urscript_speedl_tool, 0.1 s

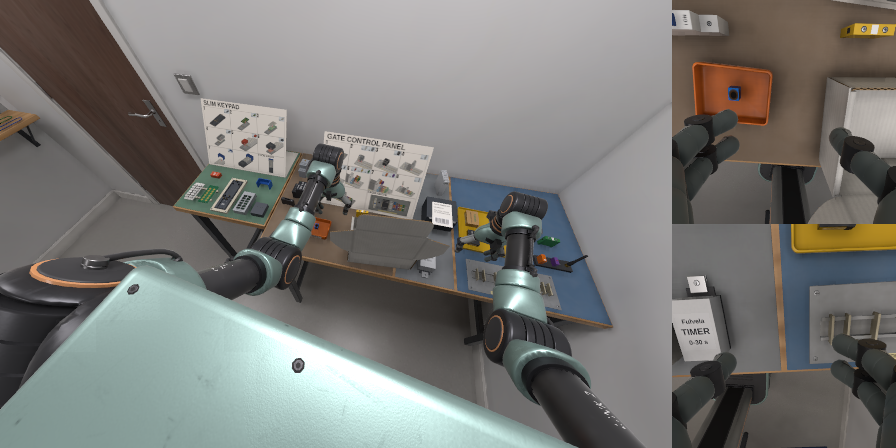R 452 665 337, 0 100 0, 97 0 -24, 75, tips 0 -47 145, 12 45 146, -12 46 146. L -13 645 499, 4 100 0, 98 -3 -18, 72, tips 0 45 146, 12 -44 147, -12 -44 147. Base. Camera 1695, 0 83 56, 100 0 0

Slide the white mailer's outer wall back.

speedl(in_tool([0.000, 0.000, 0.000, 0.00, 0.00, 0.00]), a=5) # right
rq_move(102) # right
set_thumb([0.000, 0.000, 0.000]) # right
set_index([0.000, 0.000, 0.000]) # right
set_middle([0.000, 0.000, 0.000]) # right
speedl(in_tool([0.001, -0.033, -0.019, 0.07, 0.01, 0.03]), a=5) # left
rq_move(102) # left
set_thumb([0.000, 0.000, 0.000]) # left
set_index([0.000, 0.000, 0.000]) # left
set_middle([0.000, 0.000, 0.000]) # left
set_base([0.000, 0.000, 0.00])
